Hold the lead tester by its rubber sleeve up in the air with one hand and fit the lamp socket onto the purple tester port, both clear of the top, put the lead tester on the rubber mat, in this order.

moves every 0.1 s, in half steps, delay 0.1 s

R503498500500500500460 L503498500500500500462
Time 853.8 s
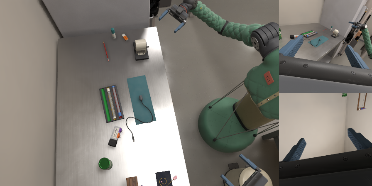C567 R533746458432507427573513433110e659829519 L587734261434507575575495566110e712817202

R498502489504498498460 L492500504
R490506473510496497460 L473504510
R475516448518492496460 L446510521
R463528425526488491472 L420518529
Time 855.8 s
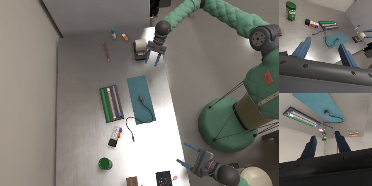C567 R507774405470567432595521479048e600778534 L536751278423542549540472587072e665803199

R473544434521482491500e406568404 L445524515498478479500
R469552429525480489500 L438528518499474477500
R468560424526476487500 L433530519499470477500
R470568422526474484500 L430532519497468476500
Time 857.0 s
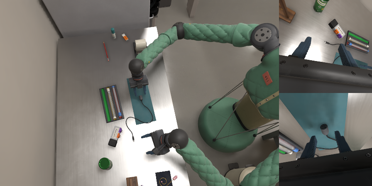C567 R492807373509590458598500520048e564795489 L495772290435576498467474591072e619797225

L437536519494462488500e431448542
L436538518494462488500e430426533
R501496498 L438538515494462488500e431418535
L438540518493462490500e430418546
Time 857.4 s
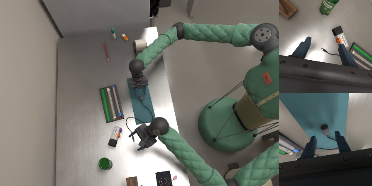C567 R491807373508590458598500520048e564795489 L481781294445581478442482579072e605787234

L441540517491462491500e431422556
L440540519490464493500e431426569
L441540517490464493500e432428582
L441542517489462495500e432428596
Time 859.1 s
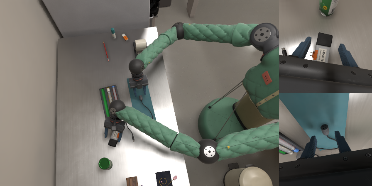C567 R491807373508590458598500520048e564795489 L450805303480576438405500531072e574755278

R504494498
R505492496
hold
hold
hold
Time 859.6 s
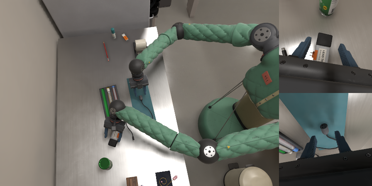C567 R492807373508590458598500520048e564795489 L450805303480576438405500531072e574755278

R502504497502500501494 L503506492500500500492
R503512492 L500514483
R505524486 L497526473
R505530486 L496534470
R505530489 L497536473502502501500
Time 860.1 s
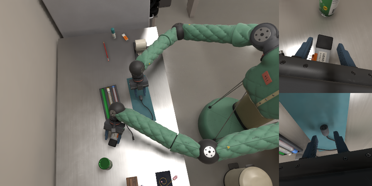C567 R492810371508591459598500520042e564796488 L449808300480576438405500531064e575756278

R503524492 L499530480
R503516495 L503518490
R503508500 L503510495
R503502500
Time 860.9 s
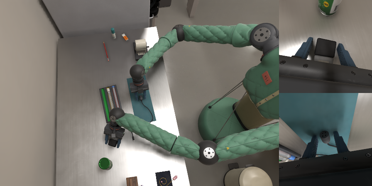C567 R492816370508591459598500520034e565799487 L448816296480577439405500531049e576760277

R501496498500500500477 L503496500500500500460
L503496500500500500490
L503496500500500500490
L506496499500500500490
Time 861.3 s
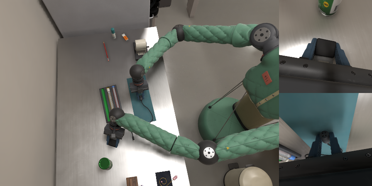C567 R492816370508591459598500520021e565799487 L448816296480577439405500531045e575760277

R504496498
hold
hold
L503496500
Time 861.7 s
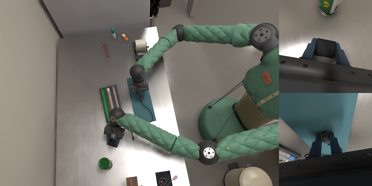C567 R492816370508591459598500520021e565799487 L448816296480577439405500531045e576760277

hold
hold
R503488500502500501500 L504484501502500501500
R502478497502498504500e493504485 L507470505503502500500
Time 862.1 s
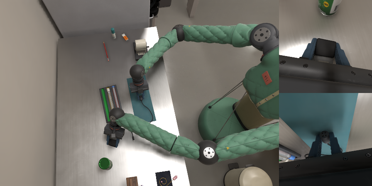C567 R492816370508591459598500520021e565799487 L448816296480577439405500531045e575760277

R503466492501494513500 L508452516511508495500
R505464489499490519500 L513444526519514491500
R505464486499488526500 L516446536526520491500
R507470483501488530500 L518458547530524489500
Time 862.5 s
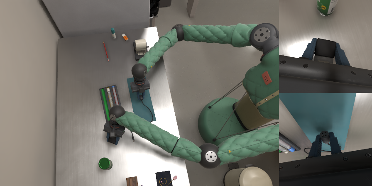C567 R492810368501591459596510525021e564797487 L450807300479582447408501538045e576756273

R507474480501488530500 L521468554530524489500
R506478477504486530500 L522474559531526490500
R509480474504486530500 L524478563530528492500
R511482474504486530500 L525482562532528493500
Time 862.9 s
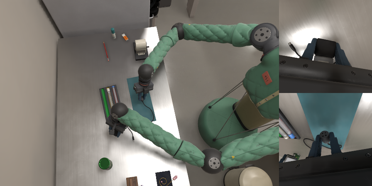C567 R493806364485591460589529534021e564796488 L453801311477593470416497554045e578756267

R511484474505488531500 L525486565531528495500
R511484474507488532500 L525486565532528496500
R511486474508488530500 L525488565531528498500
R511488474508486530500 L527492566531528498500
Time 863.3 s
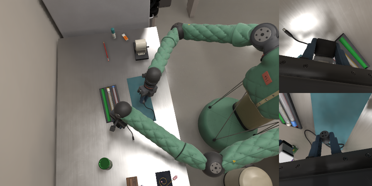C567 R495803359470587462578546543021e563795488 L458798325477597495428487568045e579760264

R514490470509486529500 L527492566530528499500
R512490472511488530500 L525492565530528502500
R512490472511490530500 L525494565532528503500e506548519
R511488474512490528500 L527494566532528503500
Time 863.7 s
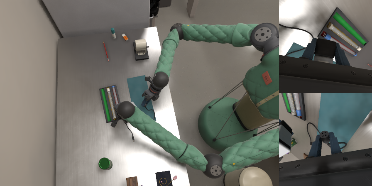C567 R497802354455582464562557553021e562794486 L463797338478596520443471577045e581766263

R511486478513490526500 L527494566531528505500
R510486483511490525500 L525492562530526506500
R507486490507494517500 L521492547524520505500
R502488497505498511500 L517494534517514504500
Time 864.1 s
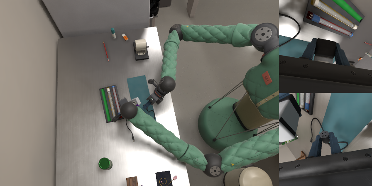C567 R499800349443575467547563562021e560794484 L468797352481588543459453578045e584776264

L510494517510508503500
hold
hold
R504496498
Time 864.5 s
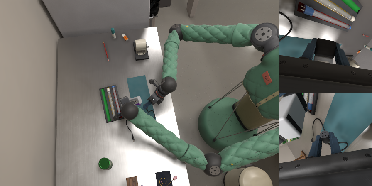C567 R498799349441574468545563563021e560793484 L469797355483585550464448577045e585779265

hold
L503494500
L503492500
L506492499
L506492499
hold
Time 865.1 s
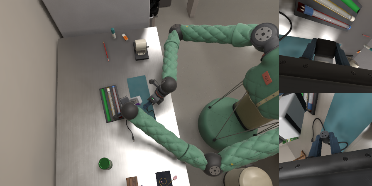C567 R499799349441574468545563563021e560793484 L469796355483585550464448577045e585779265

hold
hold
R497488493
R492478484
R486468475503500500500
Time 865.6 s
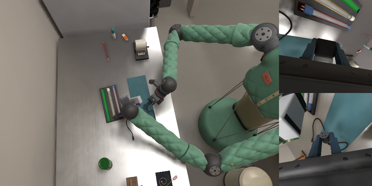C567 R498798349441574468545563563021e559793483 L469796355483585550464448577045e585779265

R482462473
R483462476
R485466480
R491474489
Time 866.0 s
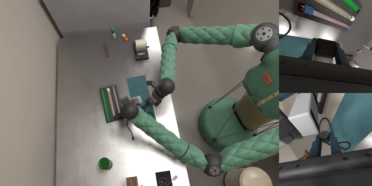C567 R494792344441575469546562564021e555791477 L469796355483585550464448577045e585779265

R495482497
R497488500
R498490503
R499490509 L503496500
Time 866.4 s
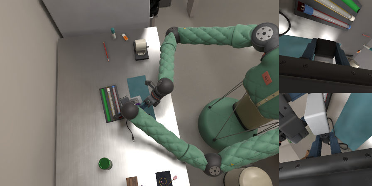C567 R492788343441575469546562564021e553789475 L469796355483585550464448577045e585779265

R497488510501500498500
R497486515502502497500e500500500 L503496500500502503500
R493482520503504495500e497496498
R491480523505506493500e495492497
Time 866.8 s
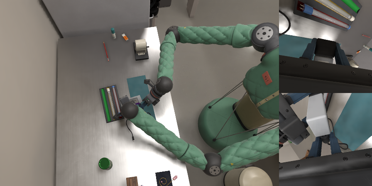C567 R492787345443576469547561564021e553788476 L469796356483585549463448577045e585778265

R488478524505508496500 L506500492504506505500
R488480521501504506500
R488484516498498516500
R488486514495494521500
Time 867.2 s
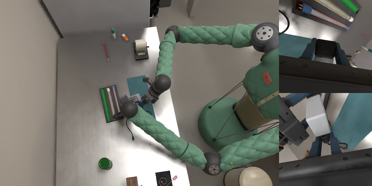C567 R492786347446579470550558564021e553787476 L468795356483586549461449576046e584778266

R490486510493494520500
R494486508499500509500 L509504494
R493486507504508498500
hold
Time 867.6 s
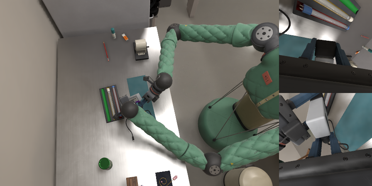C567 R491785348442574466543563564021e554788479 L469795356483585549461448576046e584778266

R494490505 L507504493
R497494500 L508502496500506507500
R501498491 L509502494
R505502486 L508502496499504504500
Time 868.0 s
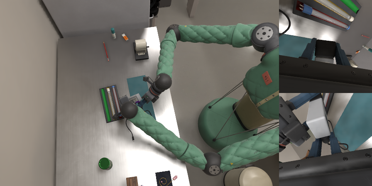C567 R491786347443575468545562564021e554788478 L469795356483585549462448577046e584778266

R506504485 L506500495499500502500
R505504486 L504498498
R504502491500500500500
hold
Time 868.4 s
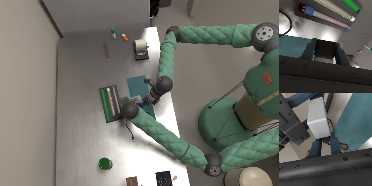C567 R491787345441575469546562564021e553789476 L469796355482585549464448578045e585778265

L503494502501498498500
hold
hold
R502492504 L504494501500500500500
R498486513 L504494501502500501500
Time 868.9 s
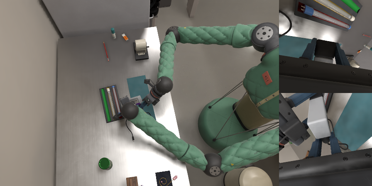C567 R492787345441575470546562564021e553789476 L469796355483585549464448577045e585779265

R494482518
R489480522 L504498498502504504500
R491480520502502501500
R492482519503504500500
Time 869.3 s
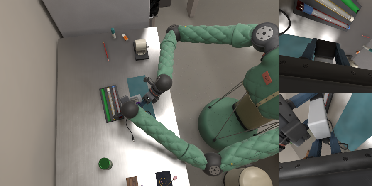C567 R491786347443576468546562564021e554788478 L469795356482585549462448577045e584778265

R491484516501502506500 L505502489504508505500
R491486513500502510500
hold
R492486511502506504500 L509502491
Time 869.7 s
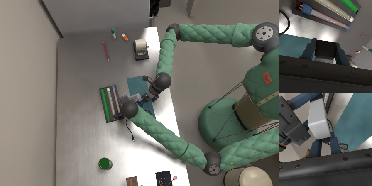C567 R491785348443576467545562565021e554787479 L468795356482585549462448576046e584778266

hold
hold
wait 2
R494488508
R495492507
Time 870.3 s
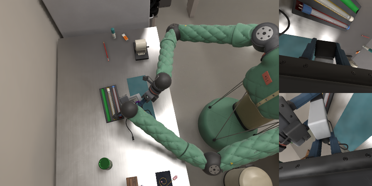C567 R491785348444576468545561565021e554787479 L468795356483585549462448577046e584778266

R498496499 L509502491501506506500
R501502491
R505504486 L507500493500504503500
R505506486 L506500495500500500500
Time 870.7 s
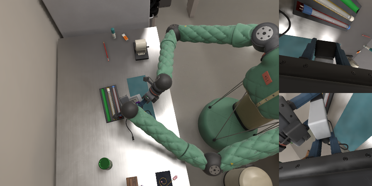C567 R491786347442575469546562564021e554787478 L469796356483585549464448577046e584778265

R504504488
R504502491
hold
hold
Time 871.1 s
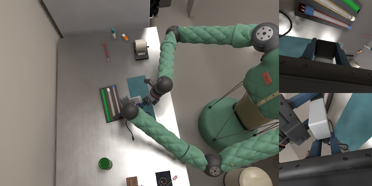C567 R491787345441575470546562564021e553788476 L469796355483585549465448578045e585779264

R505498496
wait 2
R503496500
R502494501500498500519
hold
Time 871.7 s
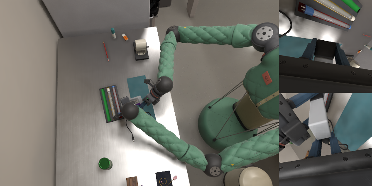C567 R492787345441575470546562564021e553788476 L469796355482585549464448578045e585779264

hold
hold
R506494499
R521486495
R539476493
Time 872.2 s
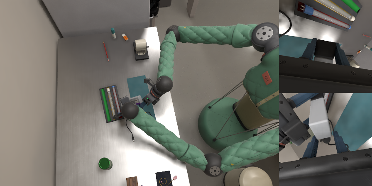C567 R492787345441575469545562564040e553788477 L469796355482585549464448577045e585779265

R554468489e496506485
R556466491
R537478492
R515490496
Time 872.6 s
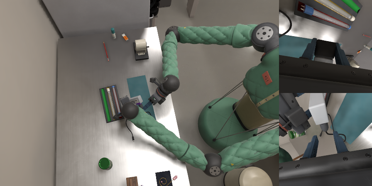C567 R501782344441575469545562564040e553788475 L469796355482585549464448577045e585779265

hold
hold
R503496500
hold
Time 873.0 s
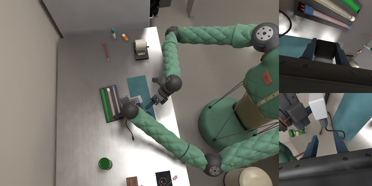C567 R502781344441575469545562564040e552788475 L469796355483585549464448577045e585779265

R501490506 L506494502500502500500
R496478519 L506494509499506504500
R488458538 L508494520499514509500
R481440558 L511496533497522515500
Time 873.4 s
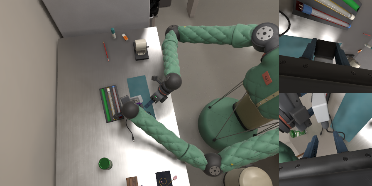C567 R501777348441575469545562564040e553785478 L470796357482585549469448579045e585779265

R478426573 L514496542496528519500
R478424575 L516496543497530522500
R476422576 L516494543497532522500
R475422573 L516496543497532522500
